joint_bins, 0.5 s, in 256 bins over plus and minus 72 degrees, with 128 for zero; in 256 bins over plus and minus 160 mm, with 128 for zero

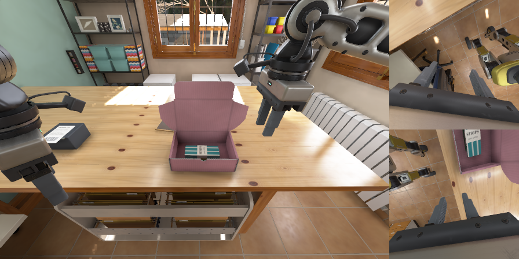R joints 107 44 -84 107 -72 103 -25, 400 -170 250, 0 0 -100, 100 0 0, 36. L joints 124 74 -101 136 -64 105 27, 260 275 213, -11 8 -99, -60 -80 0, 75. Torso joints 484. Base. Head 1 38. Camera 126 1 450, 79 1 -62, 2 -100 0

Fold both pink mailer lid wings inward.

126 123 128 112 125 129 117 83 125 117 130 118 126 125 117 146 128 128 128 128 128 128
